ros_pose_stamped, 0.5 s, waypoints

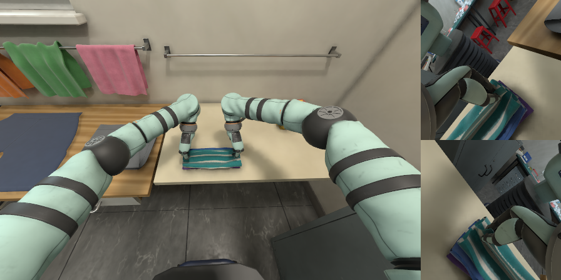R 551 -132 792, 7 2 -100, -99 -14 -7, 0, tips 12 30 105, 17 40 105, 6 38 106. L 552 72 791, 8 -1 -100, 99 -14 8, 0, tips 12 -30 105, 18 -40 105, 5 -39 106. Base. Head -3 34. Camera 207 -5 1270, 66 -4 -75, -5 -100 1
right_pose: {position: {x: 0.5510, y: -0.1319, z: 0.7918}, orientation: {x: -0.755, y: 0.655, z: -0.022, w: 0.029}}
right_gripper: {position: 0.0000}
right_thumb: {thumb_x: 0.0121, thumb_y: 0.0301, thumb_z: 0.1054}
right_index: {index_x: 0.0172, index_y: 0.0401, index_z: 0.1048}
right_middle: {middle_x: 0.0056, middle_y: 0.0385, middle_z: 0.1057}
left_pose: {position: {x: 0.5517, y: 0.0717, z: 0.7908}, orientation: {x: 0.755, y: 0.655, z: 0.024, w: 0.030}}
left_gripper: {position: 0.0000}
left_thumb: {thumb_x: 0.0123, thumb_y: -0.0303, thumb_z: 0.1052}
left_index: {index_x: 0.0180, index_y: -0.0399, index_z: 0.1048}
left_middle: {middle_x: 0.0046, middle_y: -0.0393, middle_z: 0.1055}
base: {forward: 0.0000, left: 0.0000, turn_left: 0.000}
head: {pan: -0.050, tilt: 0.601}

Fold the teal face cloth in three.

right_pose: {position: {x: 0.5517, y: -0.1320, z: 0.7900}, orientation: {x: -0.755, y: 0.655, z: -0.023, w: 0.027}}
right_thumb: {thumb_x: 0.0145, thumb_y: 0.0540, thumb_z: 0.0955}
right_index: {index_x: 0.0160, index_y: 0.0261, index_z: 0.0982}
right_middle: {middle_x: 0.0043, middle_y: 0.0319, middle_z: 0.1021}
left_pose: {position: {x: 0.5515, y: 0.0725, z: 0.7901}, orientation: {x: 0.755, y: 0.654, z: 0.025, w: 0.030}}
left_thumb: {thumb_x: 0.0148, thumb_y: -0.0536, thumb_z: 0.0955}
left_index: {index_x: 0.0152, index_y: -0.0255, index_z: 0.0975}
left_middle: {middle_x: 0.0042, middle_y: -0.0320, middle_z: 0.1014}
head: {pan: -0.052, tilt: 0.598}
